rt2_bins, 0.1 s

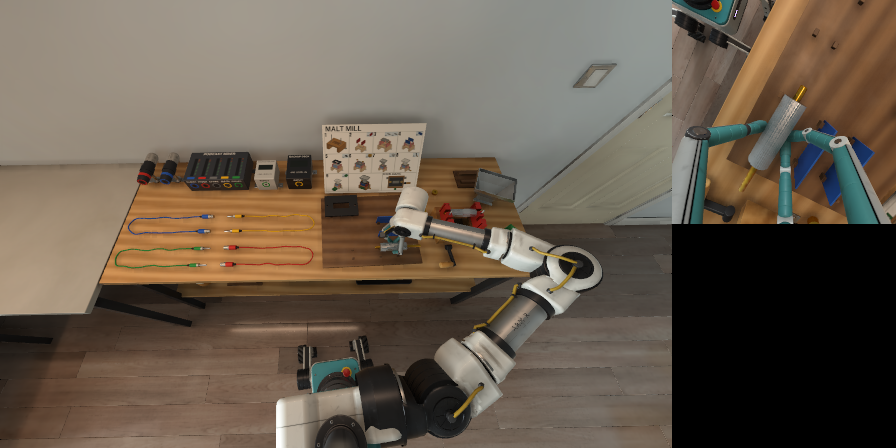R 517 -284 70, 0 0 -100, 100 -8 0, 17, tips 0 -32 198, 3 5 200, -5 5 200. Base. Camera 153 -18 979, 47 -6 -88, -13 -99 0

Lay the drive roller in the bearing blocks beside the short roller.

0 131 114 141 128 128 128 211 128 128 128 128 128 128 128 128 128 128 128 128
